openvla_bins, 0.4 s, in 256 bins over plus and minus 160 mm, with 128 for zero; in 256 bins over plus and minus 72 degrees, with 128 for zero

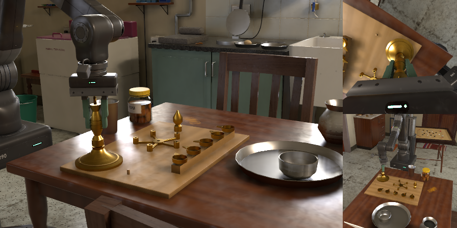R -185 22 1100, 1 96 27, -100 2 -1, 29. Base. Camera 1181, -2 -96 -27

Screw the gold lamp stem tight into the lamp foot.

128 128 128 129 204 149 0 128 128 128
